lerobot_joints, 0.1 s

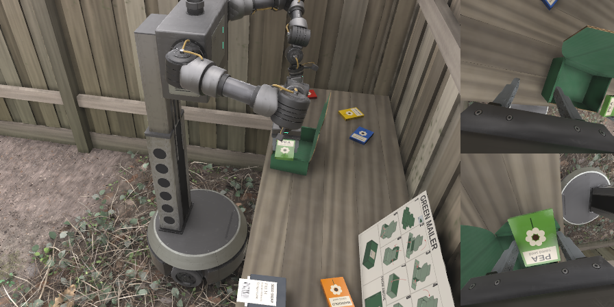R joints 84 19 -108 112 -68 -14 90, 430 -105 923, 3 10 -99, -100 -2 -3, 74. L joints 92 41 -115 124 -54 -25 -13, 464 210 962, 26 -20 -94, 0 -98 21, 70. Torso joints 838. Base. Camera 454 -1369 1948, -15 75 -65, 98 20 1
{"right_j1.pos": 84.2, "right_j2.pos": 18.7, "right_j3.pos": -108.0, "right_j4.pos": 112.3, "right_j5.pos": -67.9, "right_j6.pos": -14.3, "right_j7.pos": 90.2, "right_grip.pos": 67, "left_j1.pos": 91.6, "left_j2.pos": 41.1, "left_j3.pos": -114.9, "left_j4.pos": 124.2, "left_j5.pos": -53.8, "left_j6.pos": -24.6, "left_j7.pos": -12.8, "left_grip.pos": 63, "t1.pos": 838.2, "forward.pos": 0.0, "left.pos": 0.0, "turn_left.pos": 0.0}

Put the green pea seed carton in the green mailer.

{"right_j1.pos": 85.4, "right_j2.pos": 5.4, "right_j3.pos": -109.0, "right_j4.pos": 101.3, "right_j5.pos": -70.6, "right_j6.pos": -8.8, "right_j7.pos": 98.9, "right_grip.pos": 66, "left_j1.pos": 91.4, "left_j2.pos": 41.1, "left_j3.pos": -114.9, "left_j4.pos": 124.2, "left_j5.pos": -53.8, "left_j6.pos": -24.7, "left_j7.pos": -12.8, "left_grip.pos": 63, "t1.pos": 839.3, "forward.pos": -0.1, "left.pos": 0.0, "turn_left.pos": 0.0}
